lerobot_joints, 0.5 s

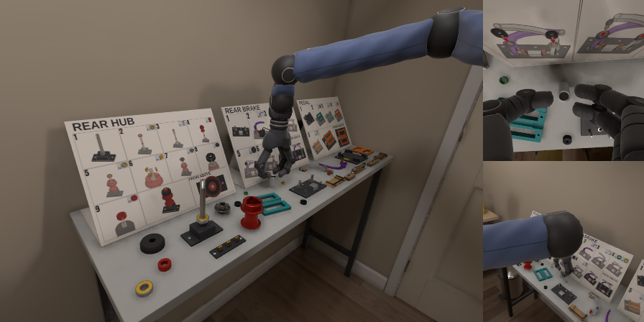R joints 118 62 -133 91 -72 12 -123, 735 -626 46, -1 0 -100, -51 -86 1, 28, tips 0 -26 158, 15 24 160, -15 25 160. Torso joints 675. Base. Camera 548 162 421, 34 -86 -38, -92 -39 7
{"j1.pos": 117.8, "j2.pos": 62.4, "j3.pos": -133.1, "j4.pos": 91.0, "j5.pos": -72.2, "j6.pos": 12.1, "j7.pos": -123.4, "grip.pos": 18, "thumb_x.pos": 0.0, "thumb_y.pos": -25.8, "thumb_z.pos": 158.5, "index_x.pos": 15.2, "index_y.pos": 24.4, "index_z.pos": 160.1, "middle_x.pos": -15.2, "middle_y.pos": 24.5, "middle_z.pos": 160.0, "t1.pos": 675.1, "forward.pos": 0.0, "left.pos": 0.0, "turn_left.pos": 0.0}

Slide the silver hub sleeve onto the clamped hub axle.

{"j1.pos": 113.8, "j2.pos": 63.3, "j3.pos": -129.3, "j4.pos": 90.6, "j5.pos": -72.3, "j6.pos": 10.0, "j7.pos": -123.8, "grip.pos": 19, "thumb_x.pos": 0.0, "thumb_y.pos": -25.6, "thumb_z.pos": 158.7, "index_x.pos": 15.2, "index_y.pos": 24.7, "index_z.pos": 160.2, "middle_x.pos": -15.2, "middle_y.pos": 24.5, "middle_z.pos": 160.5, "t1.pos": 674.5, "forward.pos": 0.0, "left.pos": 0.0, "turn_left.pos": 0.0}
